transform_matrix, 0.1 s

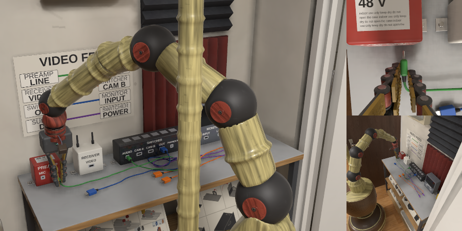R 520 502 824, 16 4 -99, 33 -94 2, 10. Camera -718 362 1498, 92 -18 -36, -19 -98 0
matrix: 0.929 0.333 0.163 0.520 0.331 -0.943 0.038 0.502 0.167 0.018 -0.986 0.824; gripper: 0.010

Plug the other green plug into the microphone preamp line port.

matrix: 0.927 0.341 0.155 0.522 0.337 -0.940 0.049 0.503 0.163 0.007 -0.987 0.825; gripper: 0.000
